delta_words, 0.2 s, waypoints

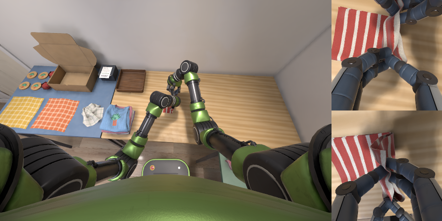R 55 718 503, 0 100 -4, 99 -1 -13, 0, tips 0 -6 145, 12 4 146, -12 3 147. L 42 716 425, 0 88 47, 100 1 -3, 0, tips 0 6 145, 12 -1 146, -12 -2 146. Base. Head 0 63. Camera 829, 0 89 45, 100 0 0

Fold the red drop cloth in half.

R left 31 down 1 away 4 tipaway 0t500528482i500478488m500475486 L left 32 down 2 away 4 tipaway 0t500472481i500523486m500522487 B500500500
